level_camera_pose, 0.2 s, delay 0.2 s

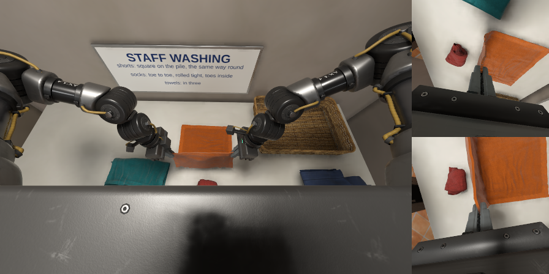R 114 602 230, -33 94 -5, -1 5 100, 3. L -142 602 229, 32 94 -5, -1 5 100, 3. Base. Head 0 63. Camera 818, 0 89 45, 100 0 0
R528651308467594495499505600003 L465650307532594495499505600003 B500500500 E500500

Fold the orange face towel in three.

R529658301466593490499510599002 L465658301534594490499511599000 E499500
